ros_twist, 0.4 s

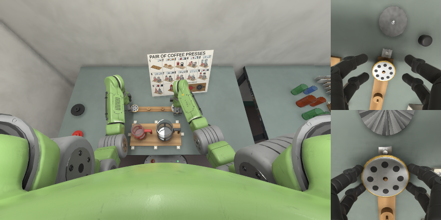R 477 -80 27, 0 1 -100, -100 -1 0, 72, tips 18 -45 147, 18 43 147, -18 43 147, -18 -44 147. L 472 254 71, 1 0 -100, 99 17 1, 60, tips 19 38 146, 18 -38 146, -18 -38 147, -18 38 146. Base. Head 0 66. Camera 92 1 853, 41 0 -91, 0 -100 0

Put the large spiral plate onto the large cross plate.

right_twist: {linear: {x: 0.000, y: -0.001, z: 0.000}, angular: {x: 0.00, y: 0.00, z: 0.00}}
right_gripper: {position: 0.057}
right_thumb: {thumb_x: 0.000, thumb_y: 0.000, thumb_z: 0.000}
right_index: {index_x: 0.000, index_y: 0.000, index_z: 0.000}
right_middle: {middle_x: 0.000, middle_y: 0.000, middle_z: 0.000}
right_ring: {ring_x: 0.000, ring_y: 0.000, ring_z: 0.000}
left_twist: {linear: {x: -0.001, y: -0.066, z: 0.021}, angular: {x: 0.00, y: -0.01, z: -0.29}}
left_gripper: {position: 0.062}
left_thumb: {thumb_x: 0.000, thumb_y: 0.000, thumb_z: 0.000}
left_index: {index_x: 0.000, index_y: 0.000, index_z: 0.000}
left_middle: {middle_x: 0.000, middle_y: 0.000, middle_z: 0.000}
left_ring: {ring_x: 0.000, ring_y: 0.000, ring_z: 0.000}
cmd_vel: {linear: {x: 0.000, y: 0.000}, angular: {z: 0.000}}
head: {pan: 0.00, tilt: 0.00}
